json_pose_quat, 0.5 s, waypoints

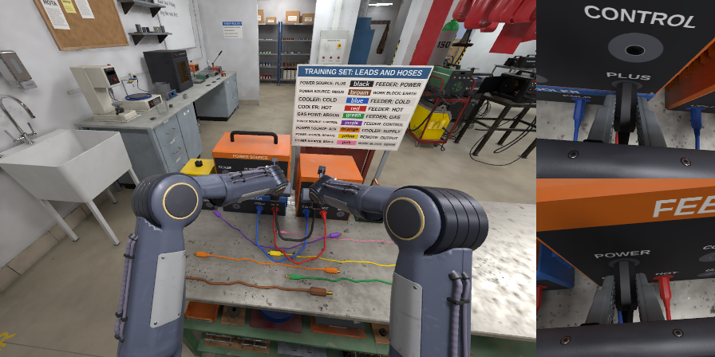R 671 -116 141, 63 -1 -78, 0 -100 1, 21. L 672 35 162, 62 -1 -78, -1 -100 1, 21. Base. Camera 62 8 690, 80 8 -59, 10 -100 0
{"right": {"position": [0.671, -0.116, 0.141], "rotation": [0.005, 0.942, -0.001, 0.335], "gripper": 0.021}, "left": {"position": [0.672, 0.035, 0.162], "rotation": [0.005, 0.944, -0.003, 0.329], "gripper": 0.021}, "base": [0.000, 0.000, 0.000]}

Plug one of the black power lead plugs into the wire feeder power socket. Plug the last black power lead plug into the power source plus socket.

{"right": {"position": [0.670, -0.115, 0.140], "rotation": [0.005, 0.944, -0.001, 0.330], "gripper": 0.032}, "left": {"position": [0.669, 0.034, 0.162], "rotation": [0.007, 0.944, -0.003, 0.331], "gripper": 0.035}, "base": [-0.001, 0.000, 0.000]}
